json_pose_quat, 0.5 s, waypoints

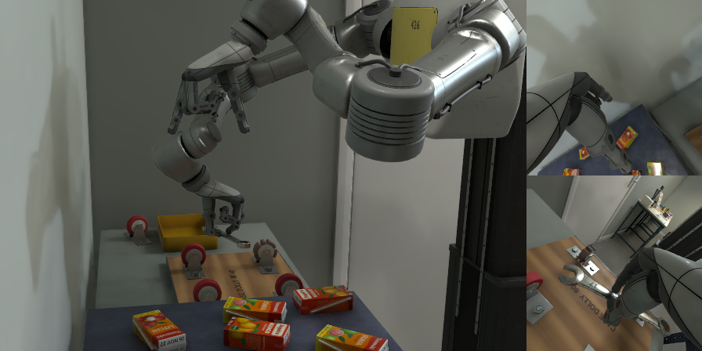R 484 -138 950, -6 -2 -100, -95 -29 7, 3, tips 18 38 122, 19 65 123, 7 49 68, -11 46 60. L 557 177 1252, 0 0 -100, -100 0 0, 73, tips 9 10 133, 16 -110 135, 7 -47 80, -11 -43 72. Base. Camera 688 1297 1445, -19 -95 -24, -98 19 2
{"right": {"position": [0.484, -0.138, 0.950], "rotation": [0.028, 0.804, -0.593, -0.019], "gripper": 0.003, "thumb": [0.018, 0.038, 0.122], "index": [0.019, 0.065, 0.123], "middle": [0.007, 0.049, 0.068], "ring": [-0.011, 0.046, 0.060]}, "left": {"position": [0.557, 0.177, 1.252], "rotation": [0.000, 0.707, -0.707, -0.001], "gripper": 0.073, "thumb": [0.009, 0.010, 0.133], "index": [0.016, -0.110, 0.135], "middle": [0.007, -0.047, 0.080], "ring": [-0.011, -0.043, 0.072]}, "base": [0.000, 0.000, 0.000]}

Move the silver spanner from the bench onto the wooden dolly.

{"right": {"position": [0.455, -0.118, 0.938], "rotation": [0.037, 0.937, -0.348, -0.009], "gripper": 0.000, "thumb": [0.016, 0.043, 0.120], "index": [0.019, 0.058, 0.120], "middle": [0.007, 0.049, 0.069]}, "left": {"index": [0.017, -0.112, 0.135], "middle": [0.007, -0.047, 0.081]}}
